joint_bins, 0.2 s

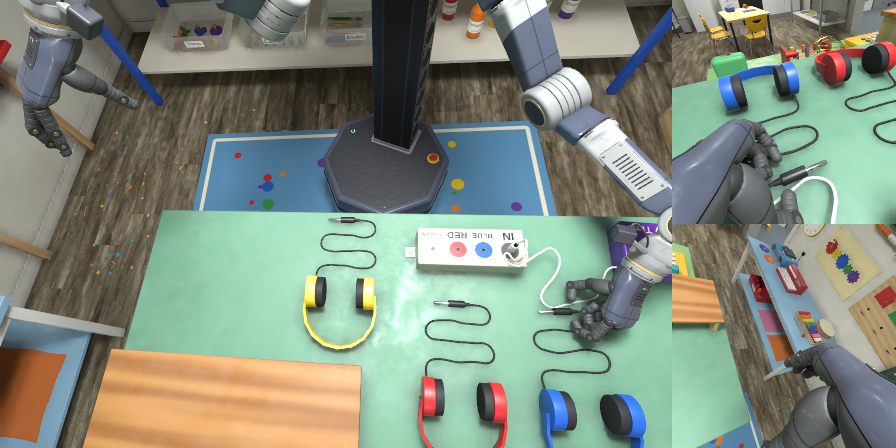R joints -27 96 45 56 -67 -92 2, 654 -193 367, 0 0 -100, 91 -41 0, 96, tips 15 -12 123, 21 106 124, 4 106 125, -13 107 122, -28 104 102. L joints 64 55 -17 34 58 -70 -30, 510 601 10, 19 -46 -87, -92 -39 0, 20, tips 16 -22 106, 17 -71 108, 6 -44 74, -10 -40 66, -21 -39 59. Torso joints 522. Base. Camera 786 325 765, -31 -27 -91, -45 89 -11

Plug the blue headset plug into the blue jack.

128 128 128 128 128 128 128 255 128 128 128 128 128 128 128 128 128 128 128 128 128 128 128 127 130 128 126 128 127 129 44 129 125 128 129 133 128 128 128 128 128 128 128 128 128 129 128 128 128 128
